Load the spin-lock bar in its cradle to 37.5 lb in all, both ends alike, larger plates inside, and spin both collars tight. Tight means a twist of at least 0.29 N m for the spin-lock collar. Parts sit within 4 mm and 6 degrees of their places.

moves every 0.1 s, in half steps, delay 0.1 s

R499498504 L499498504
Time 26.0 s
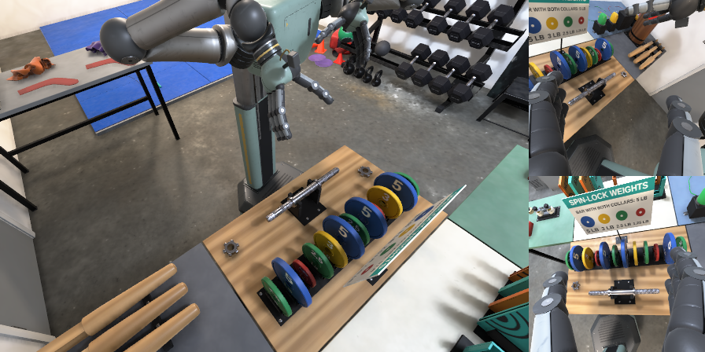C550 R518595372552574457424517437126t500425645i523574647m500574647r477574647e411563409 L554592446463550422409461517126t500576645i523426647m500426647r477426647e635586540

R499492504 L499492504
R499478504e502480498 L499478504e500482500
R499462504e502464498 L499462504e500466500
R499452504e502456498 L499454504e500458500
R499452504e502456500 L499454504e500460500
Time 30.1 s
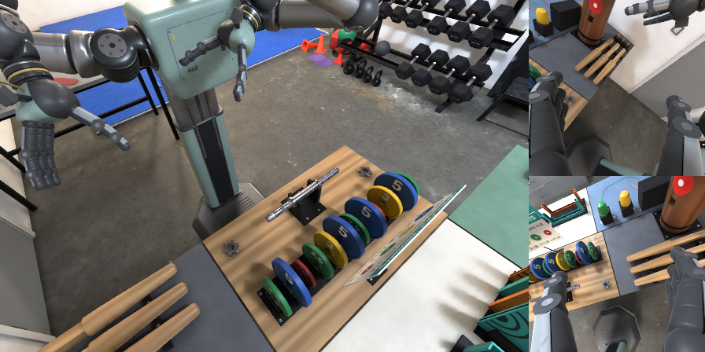C550 R413583328540574446411517457126t500425645i523574647m500574647r477574647e318551390 L465580392446550433416461538126t500576645i523426647m500426647r477426647e566573464

E526501
E558502
E591503
E612504
E616504
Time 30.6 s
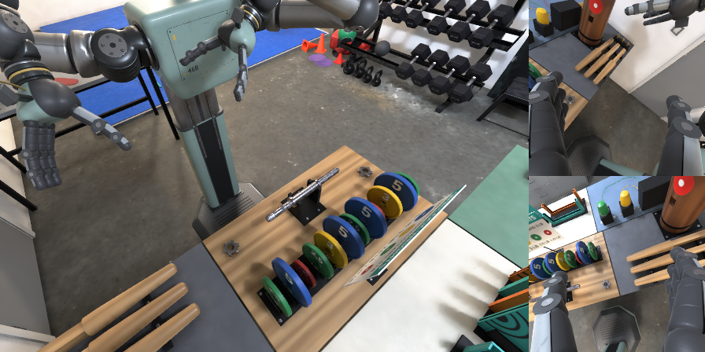C550 R413583328540574446411517457126t500425645i523574647m500574647r477574647e318551390 L465580392446550433416461538126t500576645i523426647m500426647r477426647e566573464

E600503
E568502
hold
hold
hold
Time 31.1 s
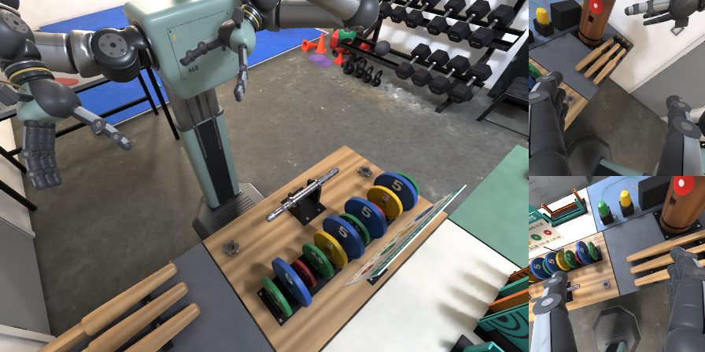C550 R413583328540574446411517457126t500425645i523574647m500574647r477574647e318551390 L465580392446550433416461538126t500576645i523426647m500426647r477426647e566573464

hold
hold
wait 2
Re502510488
Re504520475
Re506528467
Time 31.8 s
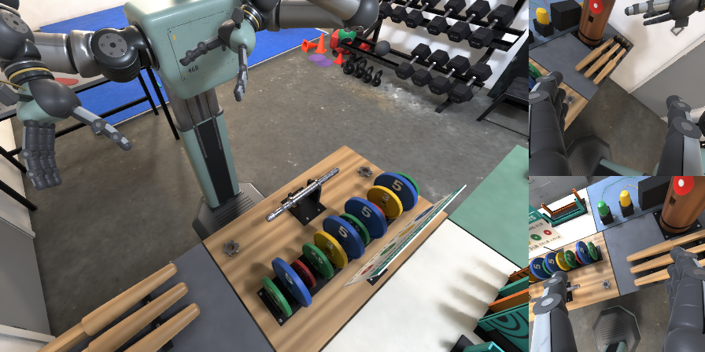C550 R413583329540574446411517457126t500425645i523574647m500574647r477574647e318553388 L465580392446550433416461538126t500576645i523426647m500426647r477426647e566573464

R502500501501500498500t500502500i500498500m500498500r500498500e506526469 Lt500498500i500502500m500502500r500502500
R507502501507500495500t500505500i500495500m500495500r500495500e502514484 L501502498501496498500t500494500i500506500m500506500r500506500
R518502499513498487500t500508500i500492500m500492500r500492500e502514488 L505504491501490496500t500491500i500509500m500509500r500509500
R532510495523496477500t500510500i500490500m500490500r500490500 L511510480502484491500t500490500i500510500m500510500r500510500
R546516490532496472500t500510500i500490500m500490500r500490500 L515520468503478490500t500490500i500510500m500510500r500510500e483452479
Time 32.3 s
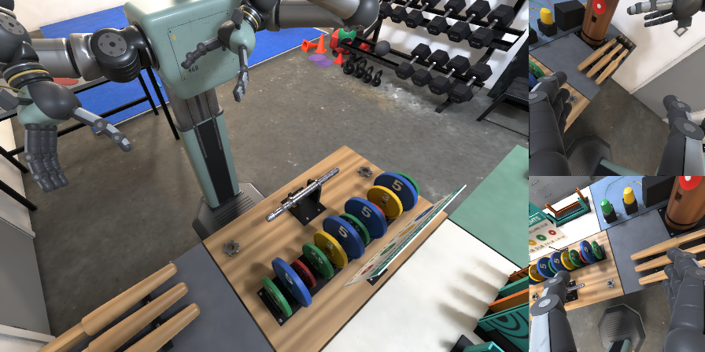C550 R416583328544574450412523458121t500430645i523568647m500568647r477568647e319557383 L466580391449552431414462535120t500570645i523432647m500432647r477432647e566571462

R558526485537494473500t500508499i500490499m500490499r500490499 L517530460506474489500t500492500i500510500m500510500r500510500e482446478
R564534484536492477500t500507499i500489499m500489499r500489499 L518536458505474491500t500494500i500511500m500511500r500511500e477448477
R565536485532492482500t500506500i500489500m500489500r500489500 L521540458503476490500t500494500i500511500m500511500r500511500e476454476
R566538488528492487500t500506500i500489500m500489500r500489500 L523544462503476490500t500493500i500511500m500511500r500511500e474456475
R564542490526492493500t500508500i500489500m500489500r500489500e576582417 L521548463502478491500t500492500i500511500m500511500r500511500e471466472
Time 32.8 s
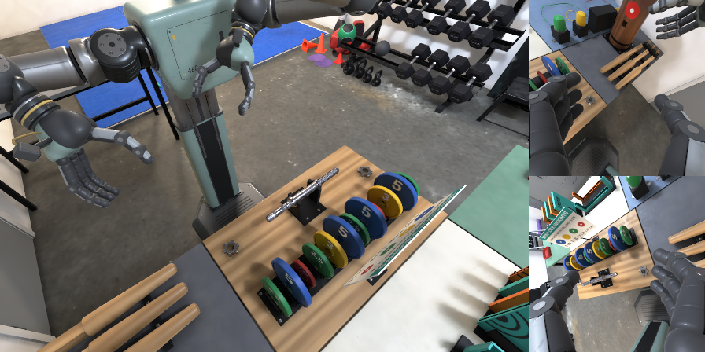C550 R431591324563574477423555466092t500442645i523552646m500552646r477552646e326570369 L471589379470558424406470514092t500559646i523448647m500448647r477448647e560558456

R563542488522492497500t500509500i500489500m500489500r500489500e575560432 L520550462502478491500t500492499i500511500m500511500r500511500e472478465
R564542490517490501500t500510500i500489500m500489500r500489500e573538443 L518552461502480491500t500491499i500512500m500512500r500512500e467476464
R561546490515490504500t500510499i500488500m500488500r500488500e568524452 L517552462501480493500t500490500i500512500m500512500r500512500e466482463
R559548490512490507500t500510499i500488500m500488500r500488500e566512458 L517554465501480493500t500490500i500512500m500512500r500512500e465498457
R560548492511490509500t500510500i500488500m500488500r500488500e565504463 L517556465501482493500t500490500i500512500m500512500r500512500e462496457
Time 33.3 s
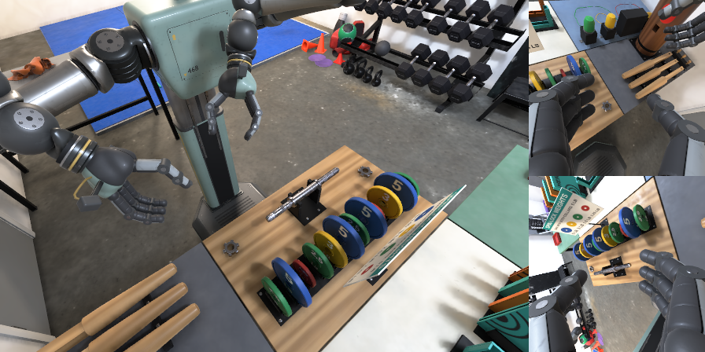C550 R449604320566575499427563472064t500453645i523535647m500535647r477535647e345584351 L477603368491561422403478494065t500548645i523465647m500465647r477465647e552551447

R559548490507490511500t500510500i500495500m500495500r500495500e566498465 L517558465501482493500t500490500i500506500m500506500r500506500e461494459
R559550490504490511500t500511500i500495500m500495500r500495500e569496468 L517558465499482492500t500489500i500505500m500505500r500505500e461506456
R557550492503490512500t500512500e569494471 L517558465499484492500t500489500e464522456
R557552492502490514500i500499500m500499500r500499500e574486472 L516560464499484494500t500488500
R557550492497492513500t500506499i500495499m500495499r500495499e570484476 L516560467499484494500t500496499i500503499m500503499r500503499
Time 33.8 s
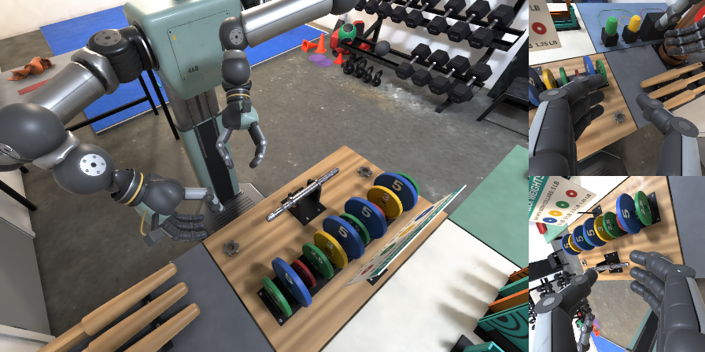C550 R466620317556582512424556468037t500469645i523524647m500524647r477524647e368582341 L482622356510562422404486476037t500532645i523477647m500477647r477477647e540554433

R556550493494492513500t500501500i500499500m500499500r500499500e568480482 L518560468499484494500t500490497i500506498m500506498r500506498
R553552494493492515500t500503500e572478483 L515560468499484494500t500497500i500499500m500499500r500499500
R555554492492492517500t500504499i500499500m500499500r500499500e578472485 L515564468501484493500t500496499i500500501m500500501r500500501
R556552493489492517500t500512497i500495499m500495499r500495499e580470489 L516562467498484493500t500500501i500497501m500497501r500497501
R556552493486490514500t500502500i500501500m500501500r500501500e582472496 L516564467498484493500
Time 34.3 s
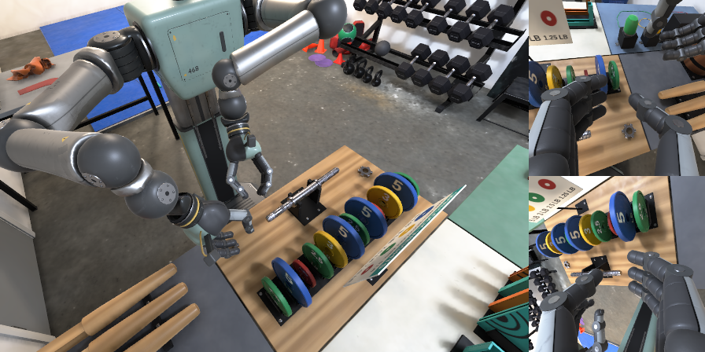C550 R480633314544589512420545460031t500473645i523522646m500522646r477522646e383577337 L487637347524561425408491463028t500524644i523479646m500479646r477479646e532562425

R553554494485492516500e584474500 L515564468499486494500
R552556495483492515500e586482504 L513564467499486494500
R552556495480492515500t500498501e588494508 L515564468499486494500e469562478
R551556494480494515500 L515564468498486496500
R552556495479494514500 L516566470497486495500
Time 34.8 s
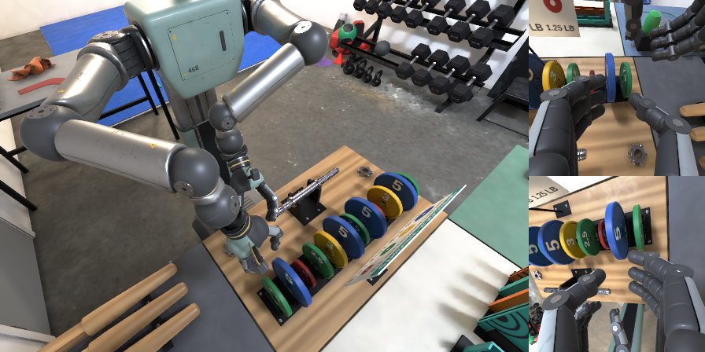C550 R494649311530596502419526448028t500476644i523522646m500522646r477522646e405572338 L492655336538559429413496450029t500525645i523477647m500477647r477477647e522575417

R552556495477492513500 L515564468498488493500e462562490
R549556496477492513500 L512564469498488493500e472578496
R547554499477494510500 L514562473498488496500e475576503
R536540500481496508500 L512546482498492496500e481556505
R523524500488498506500 L507528488498494499500e488540506
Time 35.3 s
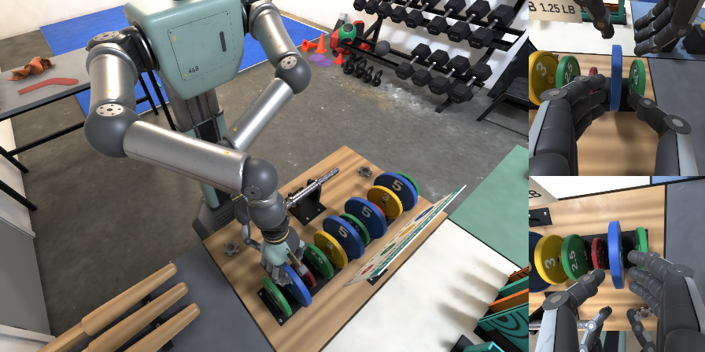C550 R508665308518597485421505439029t500475645i523523646m500523646r477523646e427576343 L496674327550556433420499440029t500525645i523477647m500477647r477477647e513594415

R509510502493498502500 L502512497
L499500502498500499500
hold
hold
hold
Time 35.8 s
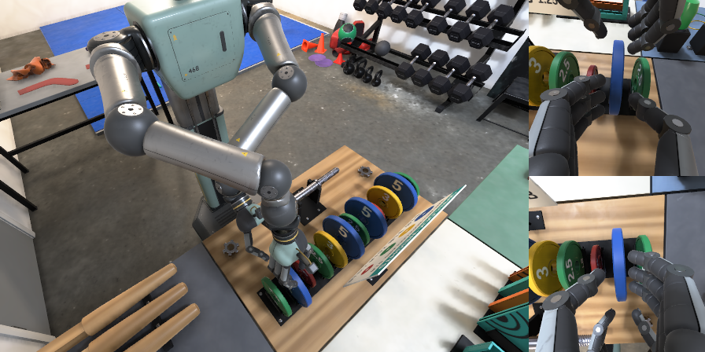C550 R511669308516597479422499438029t500475645i523523646m500523646r477523646e432578345 L497678325552554434422500438029t500525645i523477647m500477647r477477647e511599416

L502498504
R499498507 L502498507
R499496507 L501496508
hold
hold
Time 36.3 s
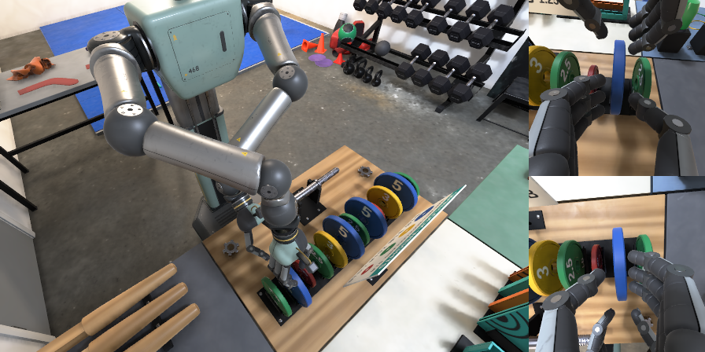C550 R511669308516596479422500438029t500475645i523523646m500523646r477523646e432578345 L497678326552554434421500438029t500525645i523477647m500477647r477477647e512599416

R499498504
hold
R499500504 L503498500
R499504502 L505500497
R498512496 L509504492
R498522493 L514508483e503510502
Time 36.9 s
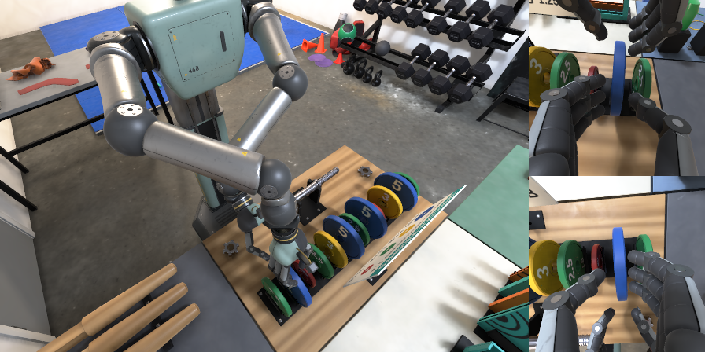C550 R511669308516597479422500438029t500475645i523523646m500523646r477523646e432578345 L498678325552554434422500438029t500525645i523477647m500477647r477477647e512599416

R502534491 L519512479502500501500e502514504
R506546492 L521516481
R508546493500500500500t500503500i500497500m500497500r500497500 L516514482t500497500i500504500m500504500r500504500
R507536495t500505500i500496500m500496500r500496500 L514514486t500495500i500505500m500505500r500505500e492512501
R504524498i500496500m500496500r500496500 L509510489i500505500m500505500r500505500e495516503
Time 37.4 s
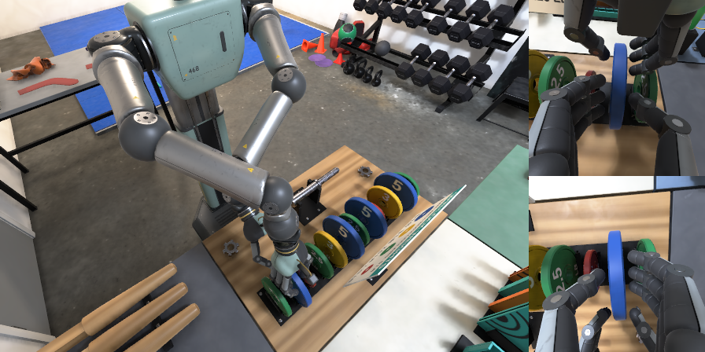C550 R512680305516597480422500438029t500476645i523522646m500522646r477522646e436585348 L502682319552555435422500438028t500524645i523478647m500478647r477478647e510601416

R502512501500500500500t500505500i500496500m500496500r500496500 L507504495t500495500i500506500m500506500r500506500e498512503
R499504504t500505500i500496500m500496500r500496500 L503500500t500495500i500506500m500506500r500506500e499506502
R499498504t500505500i500496500m500496500r500496500 Lt500495500i500506500m500506500r500506500e502504501
Rt500502500i500496500m500496500r500496500 L500498503t500499499i500501499m500501499r500501499
Ri500501500m500501500r500501500 Lt500490496i500505497m500505497r500505497
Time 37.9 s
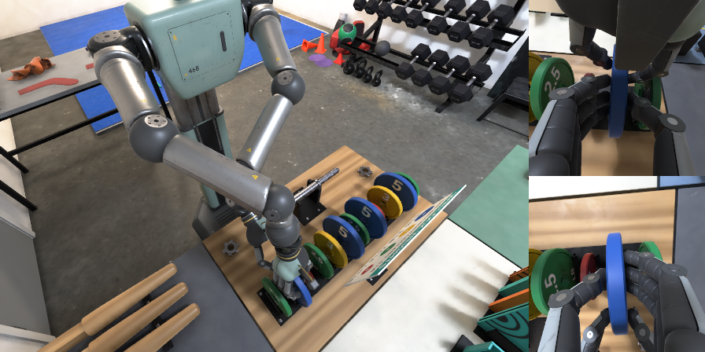C550 R512684304516597480422500438017t500482645i523517646m500517646r477517646e438587349 L504684317552555435422500438016t500519645i523485647m500485647r477485647e511604417

Rt500510496i500496498m500496498r500496498 Lt500481492i500510496m500510496r500510496
Rt500519491i500491496m500491496r500491496 Lt500476488i500513495m500513495r500513495
Rt500525487i500487495m500487495r500487495 Li500513495m500513495
R498494503 L499494504t500477488i500513495m500513495r500513495
R498488503t500523489 L499488504t500477489
R498482503 L499480504
